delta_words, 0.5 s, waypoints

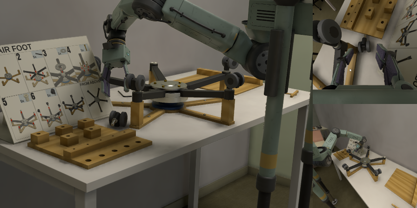R -122 398 1638, 5 79 -61, -93 26 26, 62. Base. Camera 513, 1 26 96, 100 -3 0

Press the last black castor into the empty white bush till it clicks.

R right 8 down 34 near 13 tipnear 2 ccw 8 tipleft 5 B500500500
